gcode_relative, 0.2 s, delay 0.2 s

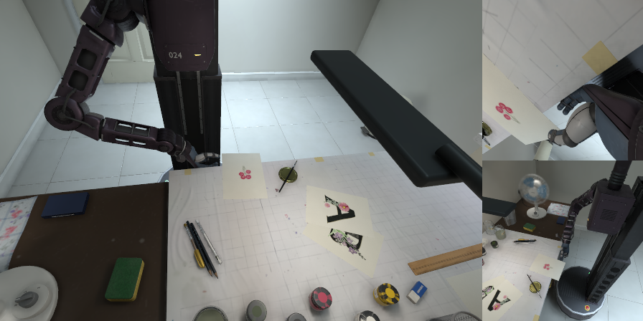R 239 71 1, -4 99 -10, 0 -10 -99, 35, tips 13 16 104, 20 63 105, 5 63 105, -8 34 55, -17 33 50. Camera 816 5 650, -65 18 -74, 19 98 8

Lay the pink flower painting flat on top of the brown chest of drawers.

G91 G1 X0.8 Y15.4 Z-0.4 A0.0 B0.0 C0.0 S23.2
M100 (thumb) 0.1 1.6 0.0
M100 (index) 0.0 -2.3 0.0
M100 (middle) 0.0 -2.3 0.1
